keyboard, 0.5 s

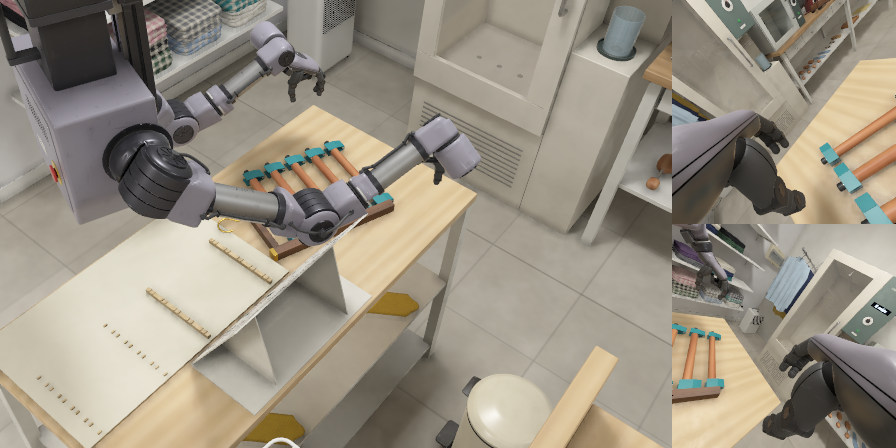R 299 1144 1278, -1 97 26, 14 -26 96, 62, tips 14 8 125, 24 86 125, 5 85 125, -11 40 66, -27 37 59. L -17 1238 1656, 1 100 1, -85 1 -53, 62, tips 15 -8 125, 24 -85 126, 5 -85 125, -11 -40 66, -27 -37 59. Base. Camera 2231, 4 73 69, 100 -5 0

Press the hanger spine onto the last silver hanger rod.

R> a3 r48 s66 i11 q14 l1 L> a22 r34 s17
